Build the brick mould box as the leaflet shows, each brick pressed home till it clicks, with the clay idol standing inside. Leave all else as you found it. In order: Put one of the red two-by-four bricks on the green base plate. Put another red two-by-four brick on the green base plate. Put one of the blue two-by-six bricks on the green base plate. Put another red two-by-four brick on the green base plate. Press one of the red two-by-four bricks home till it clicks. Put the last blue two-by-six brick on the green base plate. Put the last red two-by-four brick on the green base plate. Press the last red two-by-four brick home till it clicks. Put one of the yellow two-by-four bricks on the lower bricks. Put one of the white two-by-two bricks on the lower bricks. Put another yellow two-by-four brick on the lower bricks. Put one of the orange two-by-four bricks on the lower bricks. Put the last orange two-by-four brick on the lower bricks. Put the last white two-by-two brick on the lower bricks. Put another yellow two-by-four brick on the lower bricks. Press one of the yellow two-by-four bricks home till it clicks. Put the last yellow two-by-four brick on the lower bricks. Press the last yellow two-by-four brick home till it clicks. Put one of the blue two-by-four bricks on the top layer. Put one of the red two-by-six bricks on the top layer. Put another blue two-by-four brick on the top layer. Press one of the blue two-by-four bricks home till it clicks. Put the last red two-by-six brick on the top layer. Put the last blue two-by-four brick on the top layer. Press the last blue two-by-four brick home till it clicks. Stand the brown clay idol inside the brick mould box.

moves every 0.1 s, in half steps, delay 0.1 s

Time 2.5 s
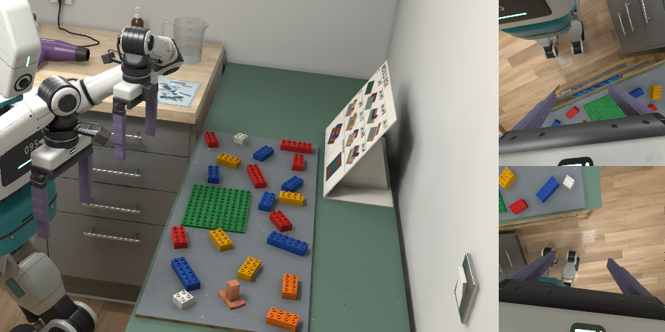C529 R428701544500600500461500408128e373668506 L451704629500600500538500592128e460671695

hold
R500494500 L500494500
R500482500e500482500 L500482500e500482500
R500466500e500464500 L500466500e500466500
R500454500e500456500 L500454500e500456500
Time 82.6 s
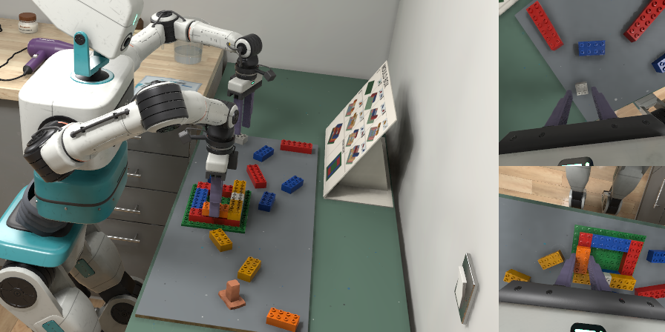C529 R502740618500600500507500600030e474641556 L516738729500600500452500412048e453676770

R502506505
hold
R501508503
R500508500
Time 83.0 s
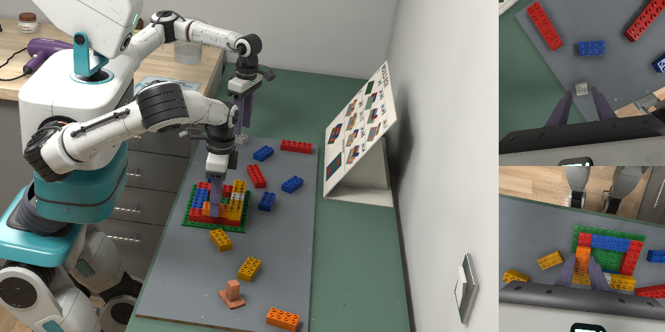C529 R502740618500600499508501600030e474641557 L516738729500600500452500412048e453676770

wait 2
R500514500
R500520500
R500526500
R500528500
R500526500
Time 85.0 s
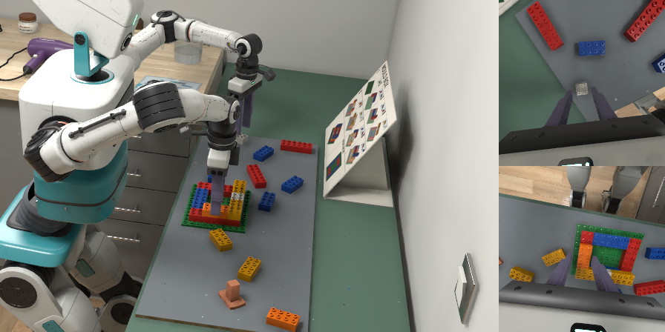C529 R503735616501600500508500600048e472640554 L517738729500600500452500412048e453676770

R542484409499508502500
R542490405500508500500e475510444
R543494403500508500500
R544496406498508499500e484528449 L500500500
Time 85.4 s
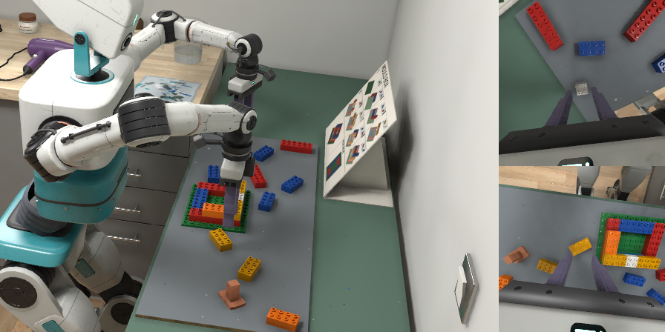C529 R514731593500600500515500599048e466643538 L517738729500600500452500412048e453676770

R544500406498508499500e488540449
R545502404500508500500e487532460
R543502403500508500500e489526469
R544502406498508499500e494536468
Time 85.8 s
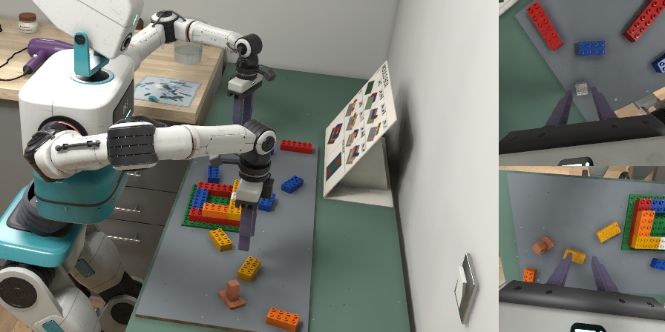C529 R522731574500600501520499598048e464649531 L517738729500600500452500412048e453676770

R544506406498508499500e499536475
R545508404498508499500
R544510406498508499500
R543512408498508499500
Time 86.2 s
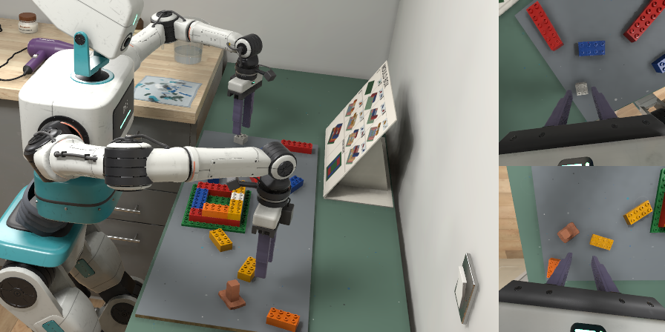C529 R532732553500600500526500597048e463656525 L517738729500600500452500412048e453676769

R540516410498508499500
R538518418498508499500
R529520439
R519522463498502499500
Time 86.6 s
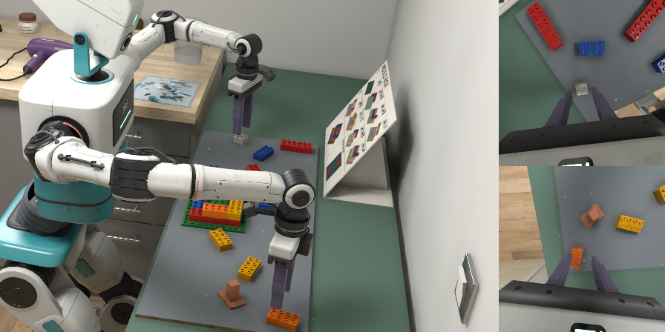C529 R541736534499600501532500595048e466662525 L517738729500600500452500412048e453676770

R510514485
R505504496
hold
hold
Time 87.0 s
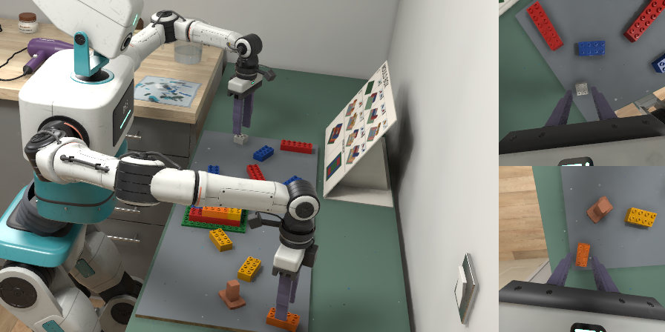C529 R542738531500600500532500595048e468664526 L517738729500600500452500412048e453676769

R499526502
R499548502500500500495
R500542500
R502524501
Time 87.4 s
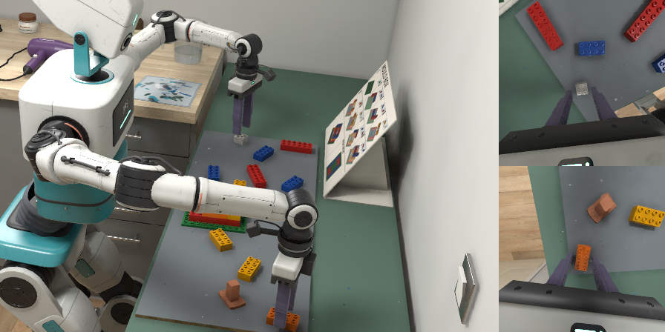C529 R542745531500600500532500595048e468667526 L517738729500600500452500412048e453676769

hold
hold
R500500500
R500500500500500500460
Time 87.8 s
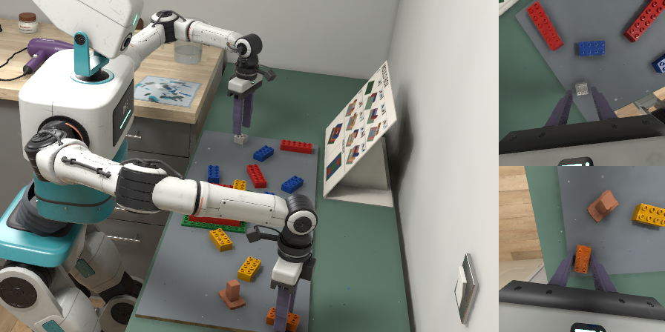C529 R542747531500600500532500595043e468668526 L517738729500600500452500412048e453676769

R500500500500500500460
R500500500500500500490
R500500500500500500490
R500500500500500500490
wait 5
R497480510
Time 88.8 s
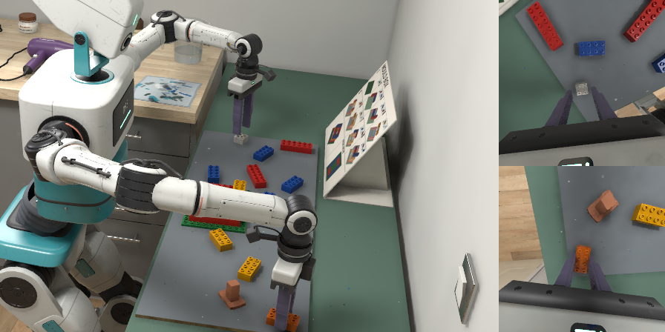C529 R542747531500600500532500595030e468668525 L517738729500600500452500412048e453676769

R492460525500498500500
R484454553500496500500
R476460578500496500500e488460505
R471468591500494500500e492464507
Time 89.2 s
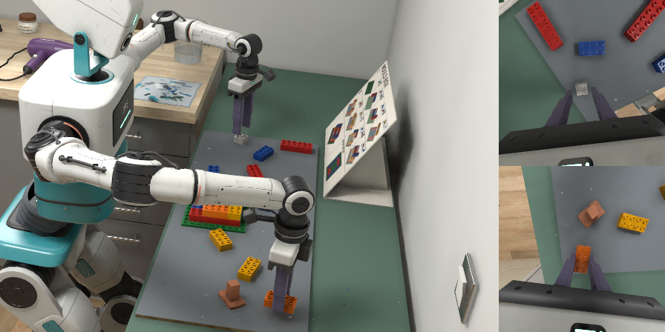C529 R540739539500600500530500595030e467664525 L517738729500600500452500412048e453676769

R468474596502494501500e497474510
R467482598502494501500e503478515
R469484599502494501500e509476522
R469486599502494501500
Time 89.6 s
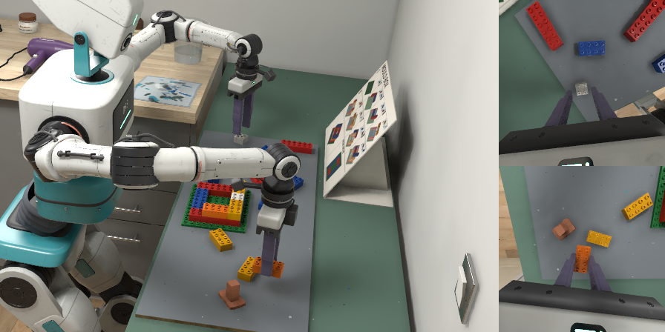C529 R533734561501600499526500597030e466657527 L517738729500600500452500412048e453676769

R469488599502494501500
R468490601502494501500
R468490601500494500500
R469492599500494500500
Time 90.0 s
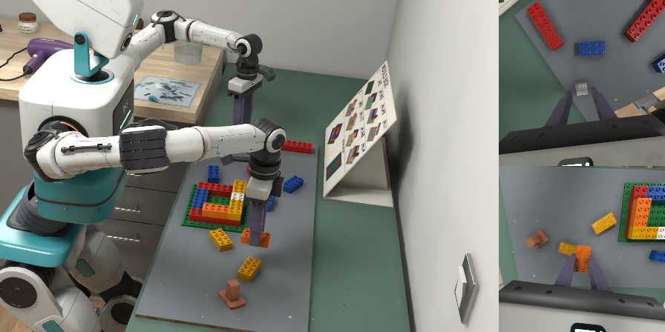C529 R526731583501600500521500598030e469652534 L517738729500600500452500412048e453676769

R469494599502494501500
R467494598502494501500
R469496599502494501500e521480560
R468496601502494501500
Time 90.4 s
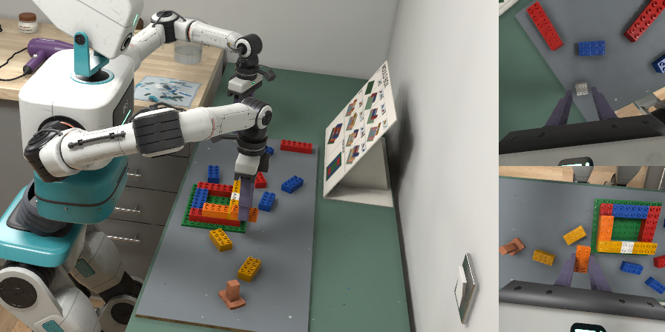C529 R519730605500600500517500599030e474649545 L517738729500600500452500412048e453676769

R468498601500494500500
R469500599500494500500
R469500599502494501500
R469502599502496501500
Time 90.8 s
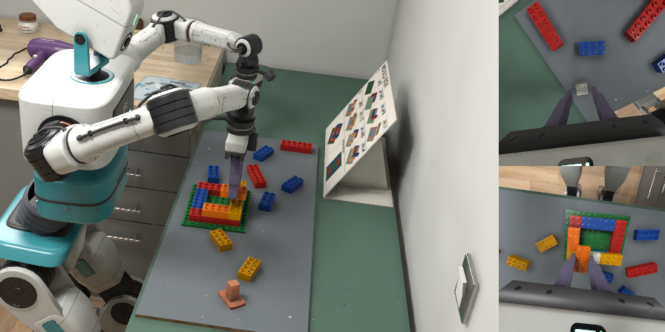C529 R512729627500600499512501599030e478645560 L517738729500600500452500412048e453676769

R468506596503496499500
R472510585501494498500
R479514568
R489514539502498501500
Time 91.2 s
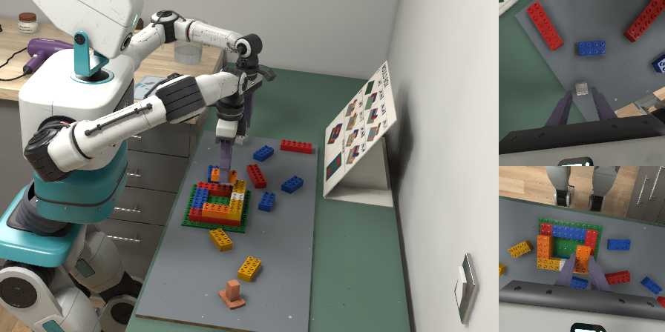C529 R506731647500600499508501600030e481646577 L517738729500600500452500412048e453676769

R498512512
R500508500
R501504498
R501502498
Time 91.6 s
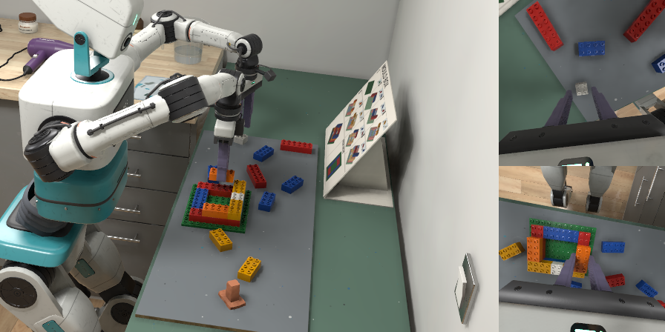C529 R505733650500600500508500600030e482647581 L517738729500600500452500412048e453676769

hold
hold
R500500500
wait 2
R498512499
R498522499
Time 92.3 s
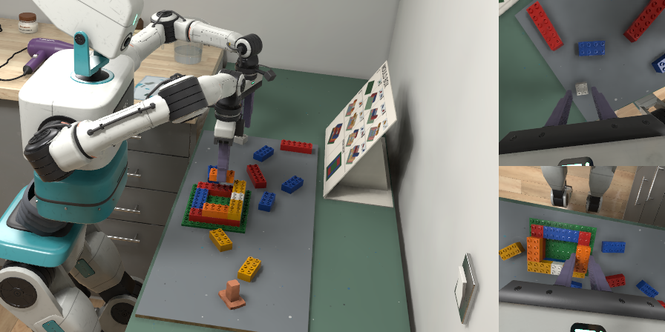C529 R505735650500600500508500600030e482648581 L517738729500600500452500412048e453676769

R501524498
R503520499
R502516501
R502510501
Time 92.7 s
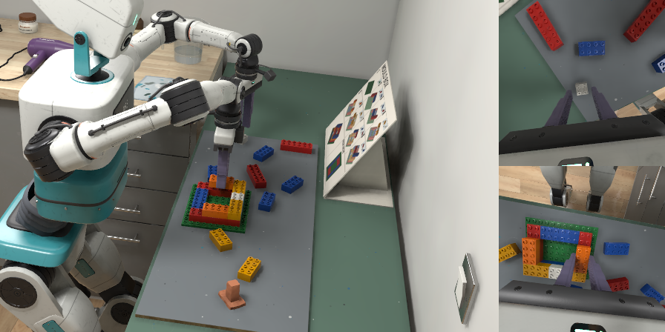C529 R505739650500600500508500600030e483649581 L517738729500600500452500412048e453676769

R502506501
R501504503
R500506504
R500506504498498499500
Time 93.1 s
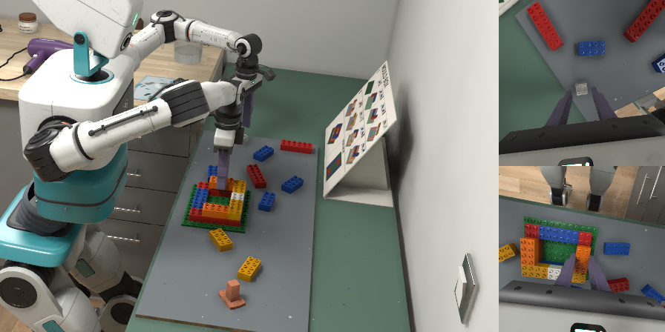C529 R505740650500600500508500600030e483650582 L517738729500600500452500412048e453676769

R501506503
R500508500
hold
hold
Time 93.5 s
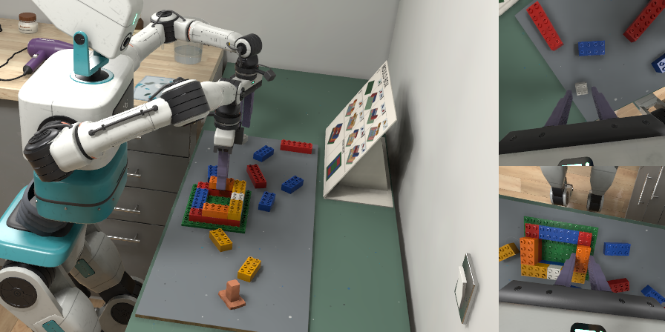C529 R505740650500600499508501600030e483650582 L516738729500600500452500412048e453676769

R500514500
R500520500
R500526500
R500530500
R500526500
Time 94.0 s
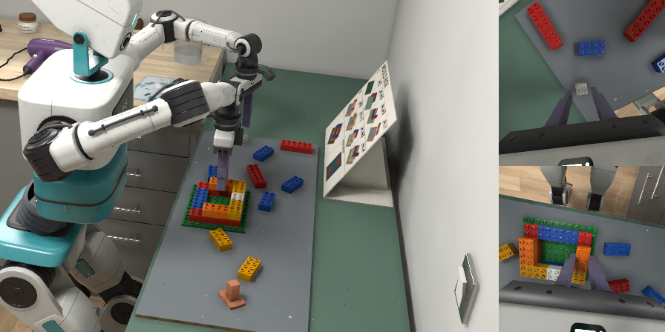C529 R505741650500600500508500600030e483650582 L516738729500600500452500412048e453676769

R500526500500500500500
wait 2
R500514500 L503526499
R500504500500500500511 L503548499500500500495
R500500500 L502544501
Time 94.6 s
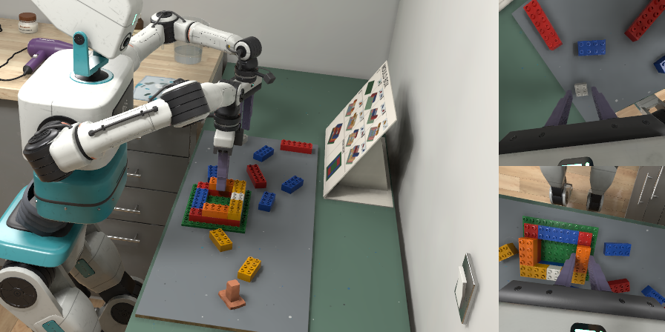C529 R505741650500600500508500600030e483651582 L516742729500600500452500412048e453677770

L502524501
hold
L500502500
L500500500500500500460
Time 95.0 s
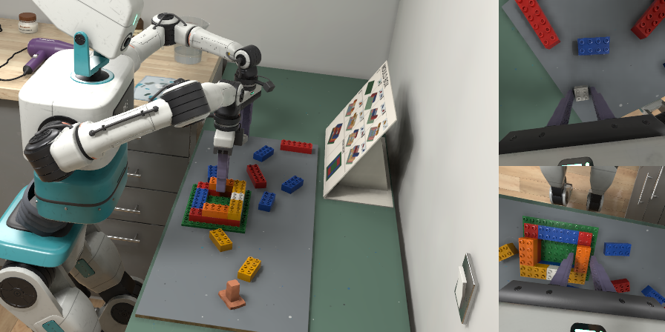C529 R505741650500600500508500600041e483650582 L517747729500600500452500412043e453678770

L500500500500500500460
L500500500500500500490
L500502500500500500490
L500502500500500500490
L500500500
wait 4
R500478496500498500507 L498480490500498500500
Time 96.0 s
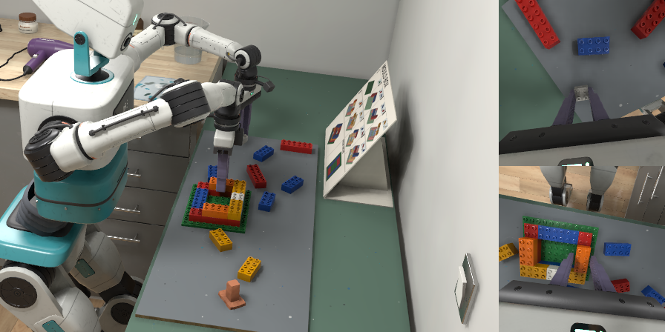C529 R505740650500600500508500600041e483650582 L517747729500600500452500412030e453678770

R504460488500494500500 L494460477500496500500
R509462464500484500500e491482466 L485454450500494500500
R518474439500472500500e493490444 L480460425499490502500
R520484427499466502500e495500435 L477466409499488502500
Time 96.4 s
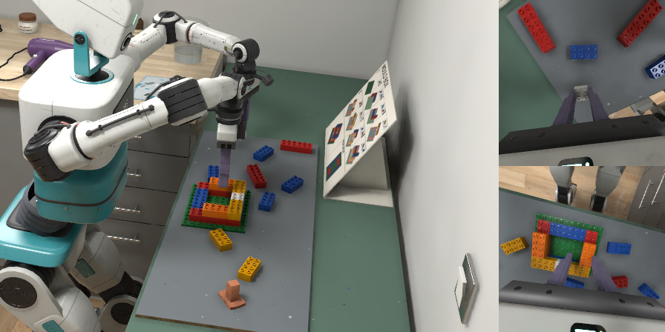C529 R507733645501600500499500600048e482648578 L514739721501600500456500410030e455676769

R520490427499466502500e495506435 L474472406500488500500
R520494427500466500500e495508436 L474478406500488500500e546466467
R520496427500466500500 L473484403499488502500e550464460
R521498425500466500500 L474488401497488501500e551466454
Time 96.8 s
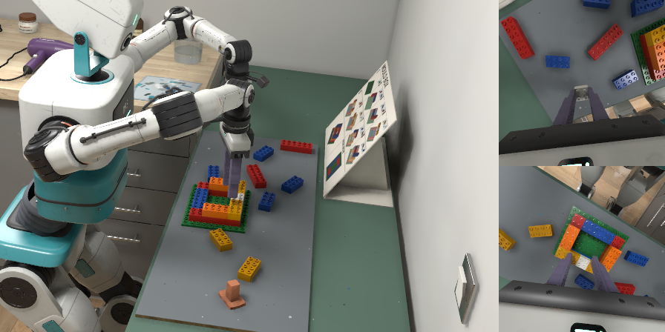C529 R511731628500600500472500596048e480648563 L509733700500600501465501406030e464670763

R520500427499464502500 L474488401497488501500
R520500427497464501500 L474490401497488501500
R521502428498466499500 L474494401500488500500
R521504428500466500500 L474496401500488500500
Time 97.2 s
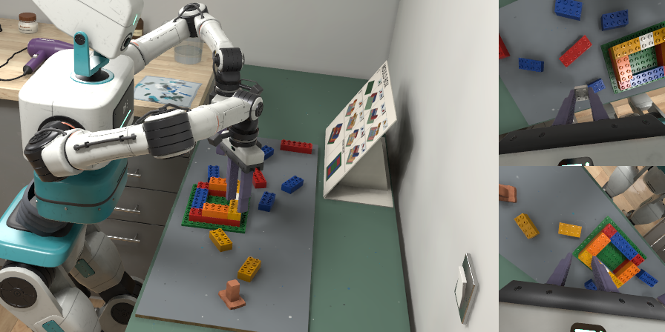C529 R515731612500600500447500585048e478652550 L503731678500600500474500404030e476663751

R520504427500466500500 L473498403497488501500e544470424
R520504427498466499500 L474500401497488501500
R520506427500466500500 L474502401498488499500
R522510426500466500500 L474508401498488499500
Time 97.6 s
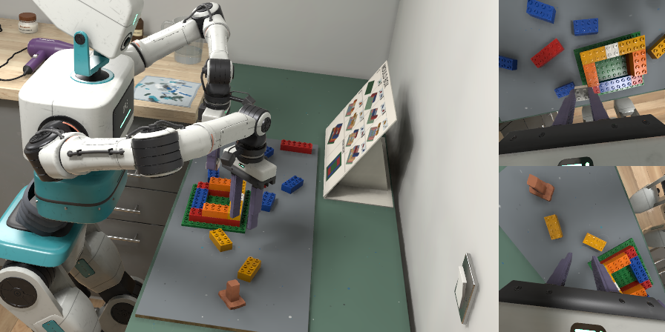C529 R520732596500600500427500568048e474656538 L497730657500600501483501402030e487656733

R520512427498466499500 L474514406497488501500
R519514433498466499500e482514470 L479524422497490501500
R518516439500470500500e483512476 L485530443498492499500
R513520453500478500500 L493526470
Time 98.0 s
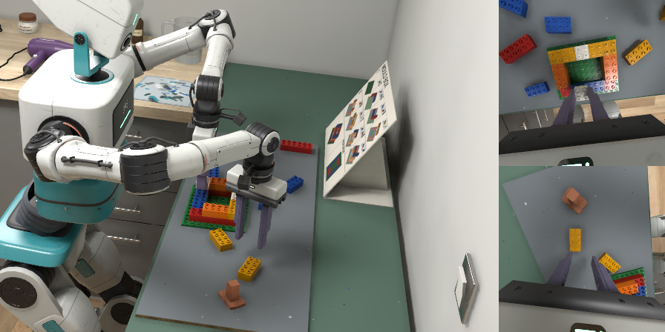C529 R524735580500600500412500547048e470660530 L492735638500600500491500400030e494654713

R509522469498486499500 L498516490
R505514487498492499500 L500508500
L499504502
L499502502
